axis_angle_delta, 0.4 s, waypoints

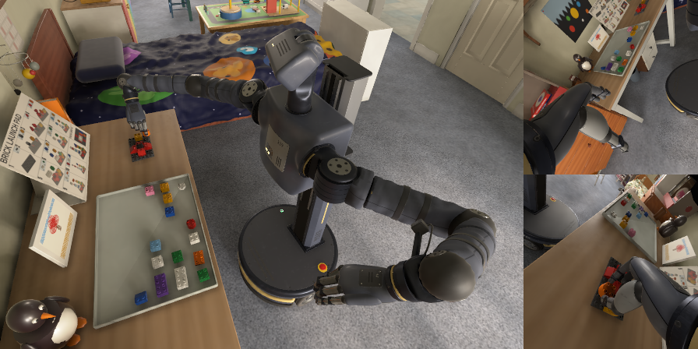R 459 -588 53, 0 -1 -100, 12 99 -1, 14, tips 15 26 124, 16 66 125, 7 45 63, -10 42 56, -22 41 51. L 222 470 284, 0 0 -100, -71 70 0, 96, tips 15 12 123, 21 -106 124, 4 -106 125, -13 -107 122, -28 -104 102. Base. Camera 499 571 902, -33 -58 -74, -88 48 2

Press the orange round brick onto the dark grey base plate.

right position: 0.8 -0.1 -1.7; rotation: 0.97 -0.24 -0.03 0.3; gripper: 0.0; thumb: 0.4 3.4 -1.4; index: 0.6 -3.3 -1.5; middle: 0.0 0.0 0.0; ring: 0.0 0.0 0.0; little: 0.1 -0.2 0.2
left position: 0.1 0.0 0.0; rotation: 0.06 0.52 0.85 0.2
base: 0.1 0.0 0.0
